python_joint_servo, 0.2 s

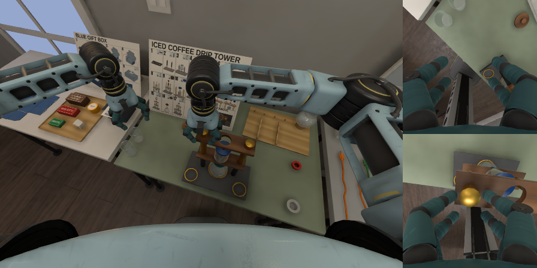R joints 82 20 -85 107 -96 95 5, 384 -4 1066, 0 -1 -100, -15 -99 1, 36, tips 19 -26 131, 19 26 131, -19 26 131, -19 -26 131. L joints 89 57 -94 107 -92 86 -10, 464 240 1052, 0 0 -100, 50 -87 0, 62, tips 19 39 131, 19 -39 131, -19 -39 131, -19 39 131. Torso joints 812. Base. Head 0 58. Camera 123 2 1498, 53 0 -85, 0 -100 0
right.servo_j([1.430, 0.353, -1.476, 1.874, -1.684, 1.659, 0.092])
right.gripper.move(0.036)
right.move_thumb(0.019, -0.026, 0.131)
right.move_index(0.019, 0.026, 0.131)
right.move_middle(-0.019, 0.026, 0.131)
right.move_ring(-0.019, -0.026, 0.131)
left.servo_j([1.556, 0.997, -1.635, 1.859, -1.600, 1.500, -0.182])
left.gripper.move(0.062)
left.move_thumb(0.019, 0.039, 0.131)
left.move_index(0.019, -0.039, 0.131)
left.move_middle(-0.019, -0.039, 0.131)
left.move_ring(-0.019, 0.039, 0.131)
torso.move(0.812)
base.move(0.000, 0.000, 0.000)
head.move(0.001, 1.012)

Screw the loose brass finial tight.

right.servo_j([1.447, 0.401, -1.488, 1.893, -1.661, 1.641, -0.631])
right.move_index(0.019, 0.027, 0.131)
right.move_middle(-0.019, 0.025, 0.131)
right.move_ring(-0.019, -0.025, 0.131)
left.gripper.move(0.063)
left.move_index(0.019, -0.040, 0.131)
head.move(-0.001, 1.010)
